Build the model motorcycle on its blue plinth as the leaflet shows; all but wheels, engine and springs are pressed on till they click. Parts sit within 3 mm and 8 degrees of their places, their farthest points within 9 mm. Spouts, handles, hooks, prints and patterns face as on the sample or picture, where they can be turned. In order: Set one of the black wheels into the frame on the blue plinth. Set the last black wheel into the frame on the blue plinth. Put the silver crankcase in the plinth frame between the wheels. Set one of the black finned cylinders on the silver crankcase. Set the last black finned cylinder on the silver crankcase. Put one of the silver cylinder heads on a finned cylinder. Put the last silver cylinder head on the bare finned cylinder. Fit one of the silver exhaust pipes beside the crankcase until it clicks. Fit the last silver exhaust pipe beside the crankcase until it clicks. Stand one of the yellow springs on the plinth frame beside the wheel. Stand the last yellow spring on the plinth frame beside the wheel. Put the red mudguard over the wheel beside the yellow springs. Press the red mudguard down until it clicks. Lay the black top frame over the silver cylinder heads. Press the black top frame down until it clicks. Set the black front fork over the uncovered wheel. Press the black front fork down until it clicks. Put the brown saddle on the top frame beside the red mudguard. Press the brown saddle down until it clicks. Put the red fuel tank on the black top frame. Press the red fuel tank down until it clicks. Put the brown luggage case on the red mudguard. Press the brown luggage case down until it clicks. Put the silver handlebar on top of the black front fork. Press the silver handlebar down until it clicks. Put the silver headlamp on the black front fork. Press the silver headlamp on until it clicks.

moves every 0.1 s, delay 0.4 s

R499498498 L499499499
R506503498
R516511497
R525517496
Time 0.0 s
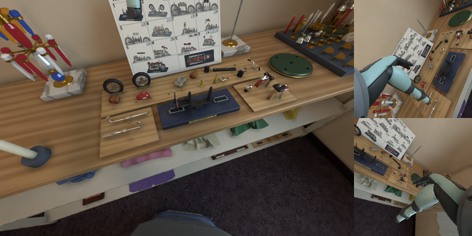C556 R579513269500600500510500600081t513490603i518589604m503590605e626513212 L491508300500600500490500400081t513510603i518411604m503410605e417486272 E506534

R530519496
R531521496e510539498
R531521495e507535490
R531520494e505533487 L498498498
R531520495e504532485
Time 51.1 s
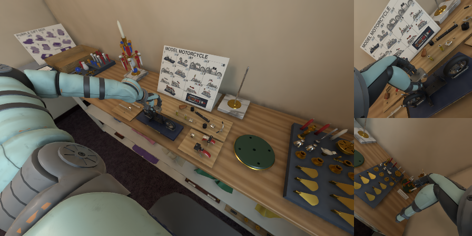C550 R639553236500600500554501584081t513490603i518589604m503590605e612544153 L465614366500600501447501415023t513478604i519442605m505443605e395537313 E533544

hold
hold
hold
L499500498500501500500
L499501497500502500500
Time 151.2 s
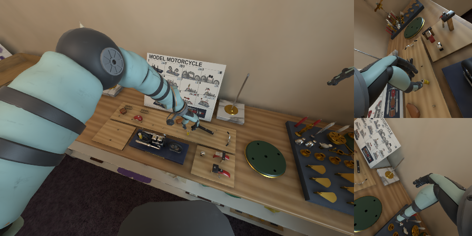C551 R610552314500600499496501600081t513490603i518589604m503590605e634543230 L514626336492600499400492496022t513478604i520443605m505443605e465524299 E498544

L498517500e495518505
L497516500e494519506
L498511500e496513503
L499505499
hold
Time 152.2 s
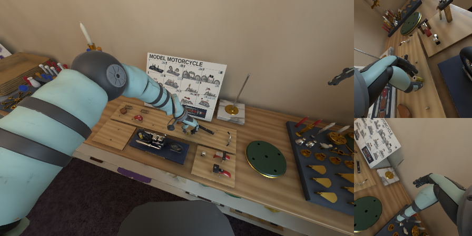C551 R611552313500600499496501600081t513490603i518589604m503590605e635543230 L515634337492600500400492496022t513478604i520443605m505443605e464533302 E498544

Lt500495500i500504500m500505500
Li500504500m500505500
Li500505500m500506500
Lt500497500i500505500m500505500
Lt500497500i500505500m500506500
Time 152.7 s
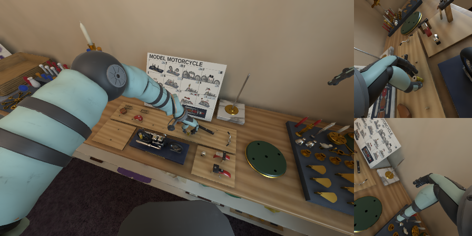C551 R611552314500600499496501600081t513490603i518589604m503590605e635543230 L515634337492600499400492495020t513477604i520444605m505445605e464533302 E498544

Lt500497500i500505500m500506500
Li500505500m500506499
Lt499501500i500505500m500500499
Lt500498499i499501499m500502498
Lt500493498i499501499m500504498
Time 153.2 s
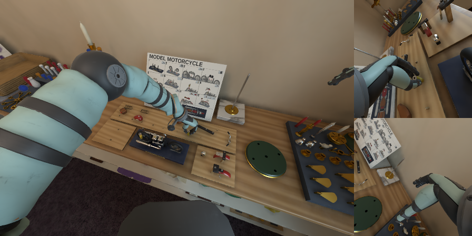C551 R611552314500600499496501600081t513490603i518589604m503590605e635543230 L515634337492600499400492495007t513472604i520452605m505453606e464533302 E498544

Lt501491498
Lt500492498
Lt500494498i499503499m499505498
hold
hold
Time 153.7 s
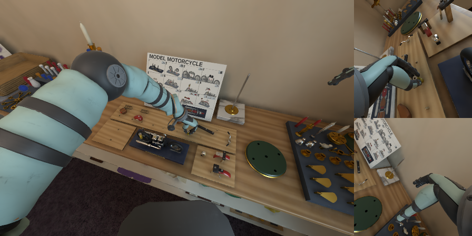C551 R611552314500600499496501600081t513490603i518589604m503590605e635543230 L515634337492600500400492495005t513472604i520455605m506454606e463533302 E498544

hold
hold
L498498499
hold
hold
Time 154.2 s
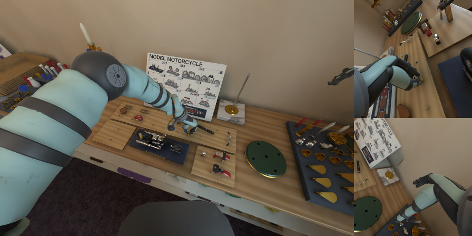C551 R611552314500600499496501600081t513490603i518589604m503590605e635543230 L515634337492600500400492495004t513472604i520454605m505455606e463533302 E498544

L499485498e496490499
L498472498e493481499
L497467498e491478498
L493467498t500493498e488478498
L477473497e478477499
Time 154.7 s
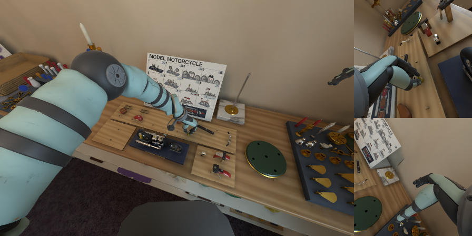C551 R611552314500600499496501600081t513490603i518589604m503590605e635543230 L515633336492600499400492495005t513472604i520454605m505455606e463533302 E498544

L461481495499501501500e471480499
L451485495
L447487494499501501500t500492498i499504499m500505498
L446488493498501501500t500491498
L446489493498501502500
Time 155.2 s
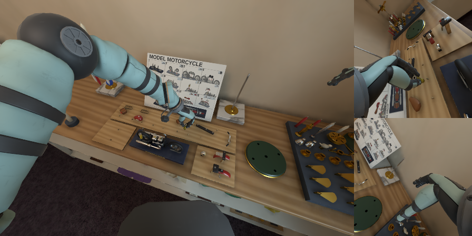C551 R611552314500600499496501600081t513490603i518589604m503590605e635543230 L508618336492600500400492495004t513471604i520454605m505455606e455521301 E498544

L446489494e458492491
L448489494499501502500t499492497i499504498m499506497e452497489
L455492495e461501490
L465496496499501501500e472503492
L480498498e485503496
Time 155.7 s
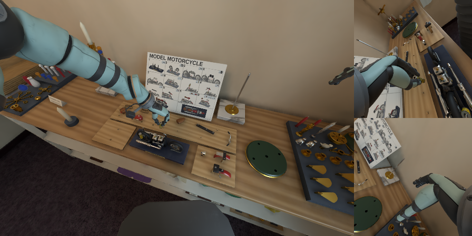C551 R611552313500600499496501600081t513490603i518589604m503590605e635543230 L480611333490599498401490497004t513471604i520454606m506455606e434510298 E498544

Lt500493498i500503499m500504498e498502500
Lt500494498i500502499
hold
L499499498500500499500
L498502497503500494500e480514498
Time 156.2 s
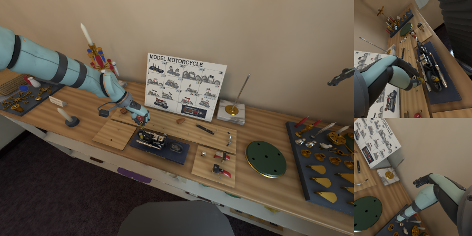C551 R611552314500600499496501600081t513490603i518589604m503590605e636543230 L462609331489599497401489498004t513471604i520455605m505455606e415510293 E498544

L497504498506500489500
L497504499505500492500
L498504499
L500503499
Lt500493498
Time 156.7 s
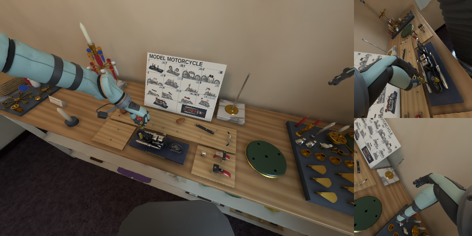C551 R611552314500600499496501600081t513490603i518589604m503590605e635543230 L462610331495600500400495498004t513471604i520455605m505455606e411512292 E498544

Lt500492498i499503499m500504498
Lt500491498
L498500499500500499500
L498498499500500496500
L498496499501500494500
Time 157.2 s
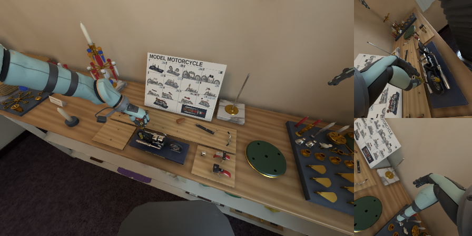C551 R611552314500600499496501600081t513490603i518589604m503590605e635543230 L462611331499600504400499498004t513471604i520455605m505456605e406516291 E498544

L499496499501500495500
L499497499t500495498i500502499
hold
Lt500494498
L500499499500500501500m499504499
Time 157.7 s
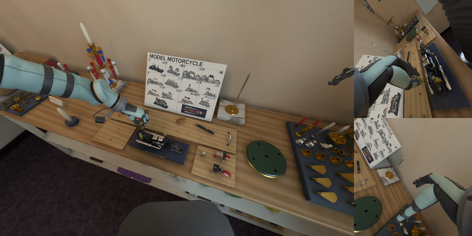C551 R611552314500600499496501600081t513490603i518589604m503590605e635543230 L462610331505600504400505498004t513471604i520454605m506455605e403518290 E498544

L500500500498500504500
L500501500496500507500
L500503499497500506500
L500503499
L499502499
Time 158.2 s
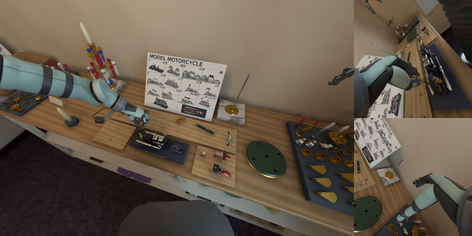C551 R611552314500600499496501600081t513490603i518589604m503590605e635543230 L462610331505600504400505498004t513471604i521454605m505455606e402519290 E498544

L498502499t501493498i499503499m500503498
Lt501492498m500504498
Lt501491497i499504499
L499500499501500499500
L499498499504500497500
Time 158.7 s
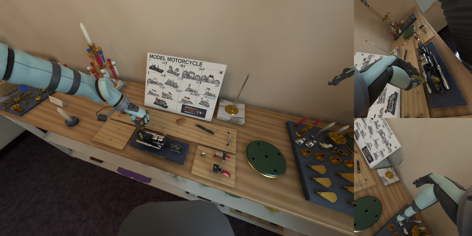C551 R611552314500600499496501600081t513490603i518589604m503590605e635543230 L462611331498600500400498498003t513471604i521454605m505456606e407516292 E498544

L499497499506500495500t500492498
L498497499504500496500
Lt500495499i499503499m500503498
hold
hold
